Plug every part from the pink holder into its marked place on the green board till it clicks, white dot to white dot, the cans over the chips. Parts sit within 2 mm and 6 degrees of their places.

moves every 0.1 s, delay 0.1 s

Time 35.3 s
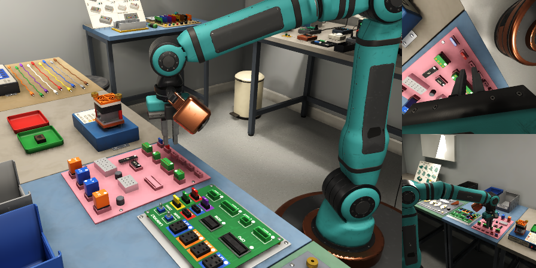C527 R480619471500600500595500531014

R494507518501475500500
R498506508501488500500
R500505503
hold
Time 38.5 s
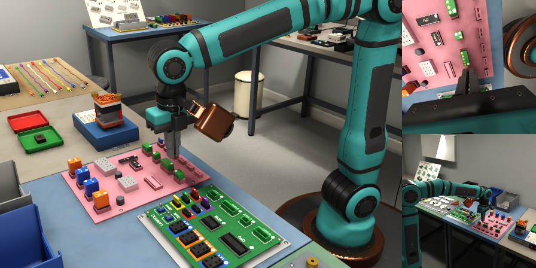C527 R484616444500600502582499557004

R520501416
R518504424
R516508434
R511512454
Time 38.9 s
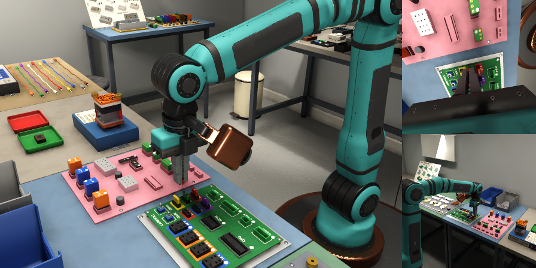C527 R490616417500600501582499557004

R507512473
R503509489
R501506497
hold
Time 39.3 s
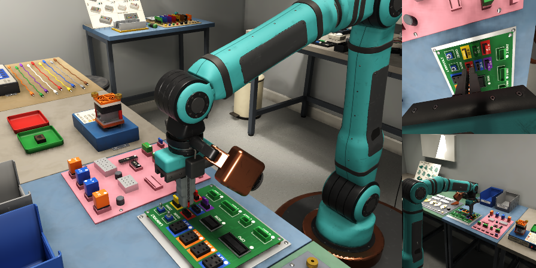C527 R493620405500600501582499558004

hold
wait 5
R501499502
hold
hold
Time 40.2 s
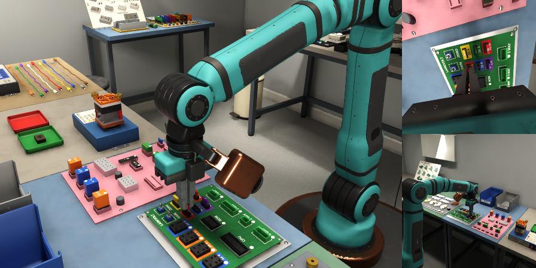C527 R493621405500600501582499558004

hold
R500500501
R500502501
R500504501
R501506501
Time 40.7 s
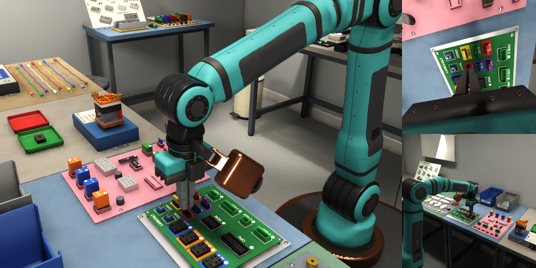C527 R493621405500600501582499558004

R501508501
R501511501
R501514501
R501517501500500500500
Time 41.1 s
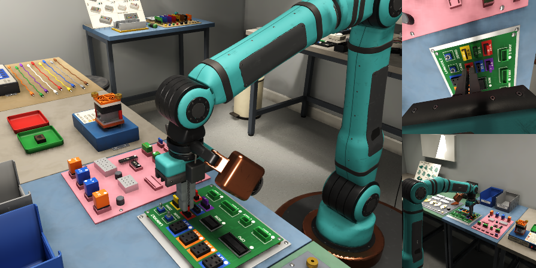C527 R493622405500600500582500558004

R500519501
R500518501
R500515501
R500510501
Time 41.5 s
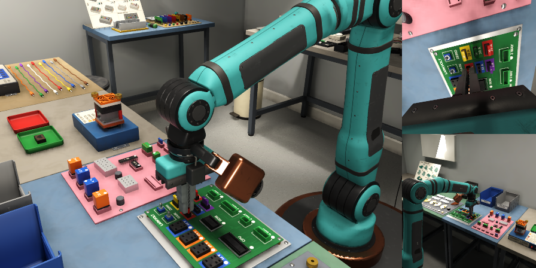C527 R493623405499600500582501558004

R501504501
R501501501
R501498501
R501497501
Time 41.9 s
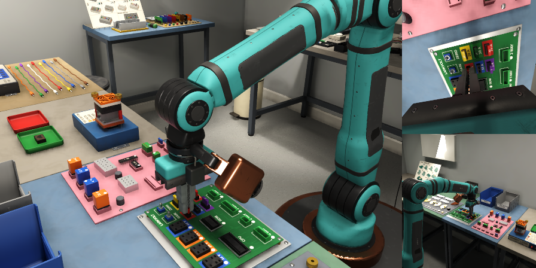C527 R493623405500600500582500558004

hold
hold
R501497502500500500510
hold
hold
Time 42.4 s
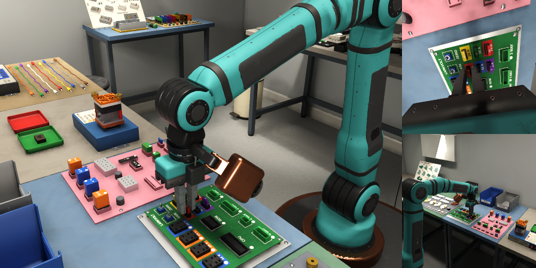C527 R493623405500600500582500558014

hold
R500499500
hold
R500497500
R501492501
R500486503
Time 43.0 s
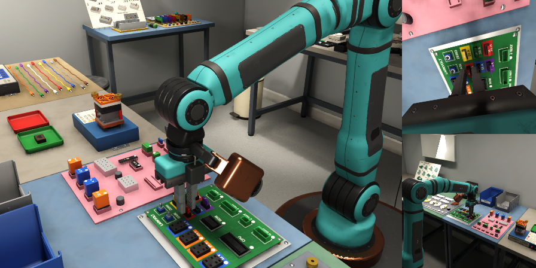C527 R493623405500600500582500558014

R498485512
R494488524
R489493544
R484496561
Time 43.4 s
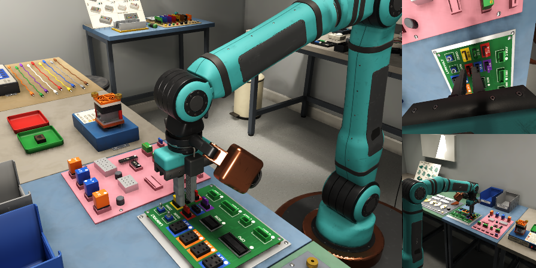C527 R492619408500600500582500558014

R481498573
R480498579
R479499581
R479499582
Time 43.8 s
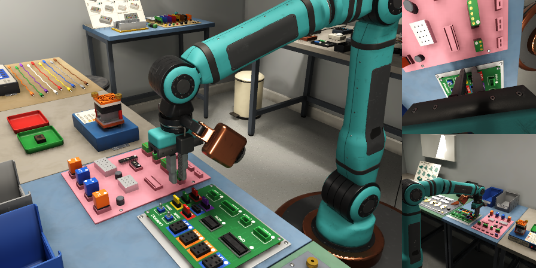C527 R487619428500600500582500558014

R479499582
R479499582
R479498582
R479499580
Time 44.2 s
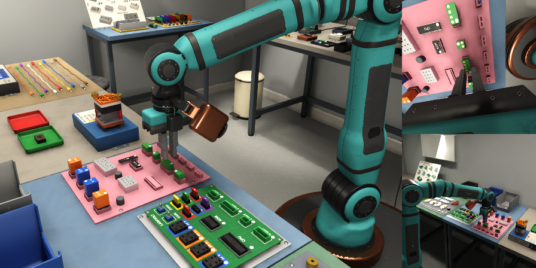C527 R480618454500600499582500558014

R481501573
R484504562
R489506543
R494507525
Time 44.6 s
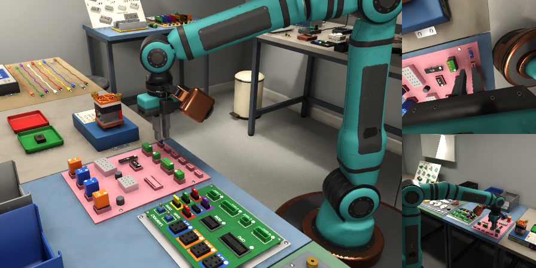C527 R473619478500600499582500558014

R498506511
R500504503
hold
hold
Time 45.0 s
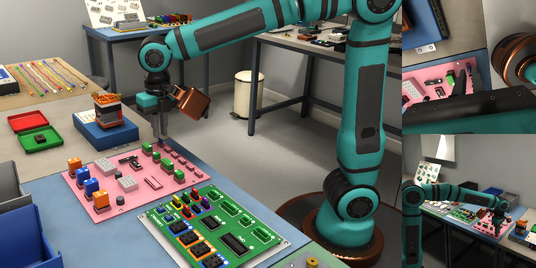C527 R472621485500600500582500558014

hold
R501499500
hold
hold
R501499499
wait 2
R501502499
R501505499
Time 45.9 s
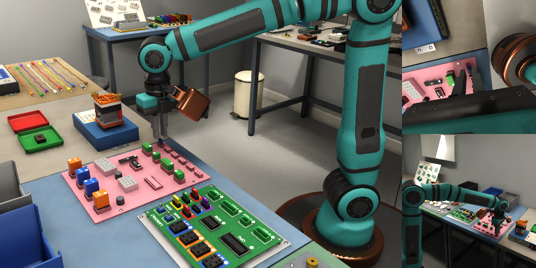C527 R472622485500600500582500558014

R501508499
R501508500
R501507500
R501505500
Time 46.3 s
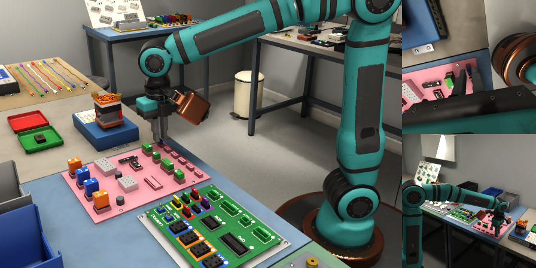C527 R472624485500600500582500558014

hold
hold
hold
R501499500500500501486
hold
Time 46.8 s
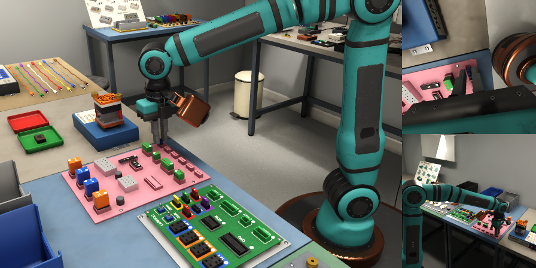C527 R472626485500600500582500558014

hold
hold
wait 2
R502491499
R502482497
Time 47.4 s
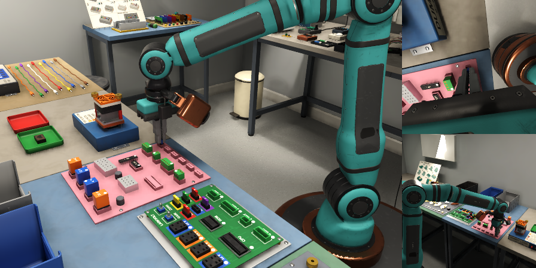C527 R472626485499600500582500558004

R506472486
R510469472
R518476452
R523486436
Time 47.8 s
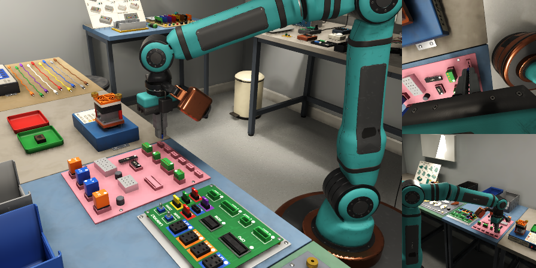C527 R473619481499600500582500558004

R528495425
R529499420
R530500419
R529499418
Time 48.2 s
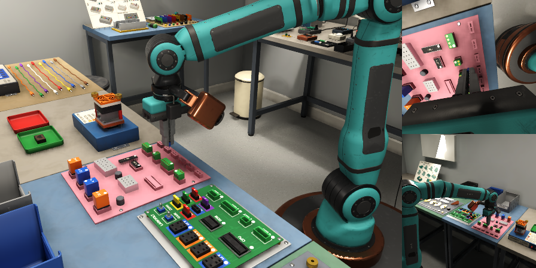C527 R480616460499600501582500558004

R529499418
R529499418
R529500420
R528500424
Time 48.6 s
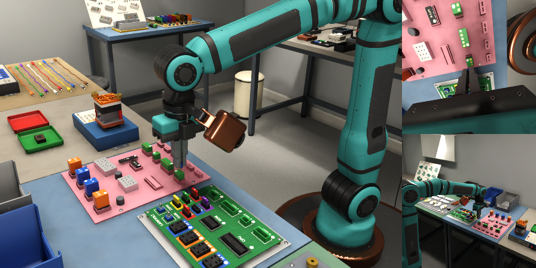C527 R489616433499600501582500558004

R523504437
R517508453
R510512473
R505512488
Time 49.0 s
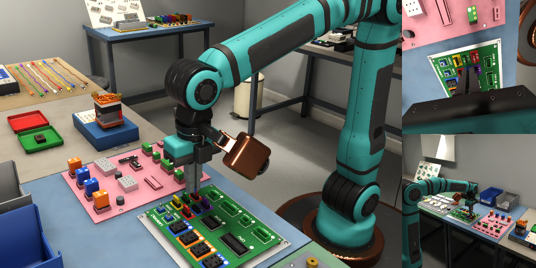C527 R497617411499600501582500558004

R502510497
R501506500
hold
hold
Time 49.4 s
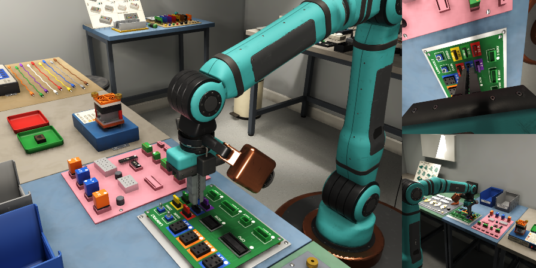C527 R498621408499600500582500558004

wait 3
R500499501
R500499502
hold
hold
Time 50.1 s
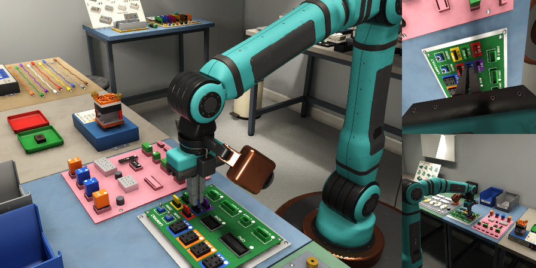C527 R498621408499600500582500558004

hold
R500499500
R500500500
R500502500
R501504501
R501506501
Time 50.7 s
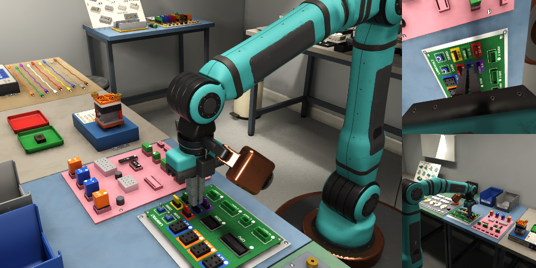C527 R498622408499600500582500558004

R501508501
R501510501
R501513501
R501516501500500499500
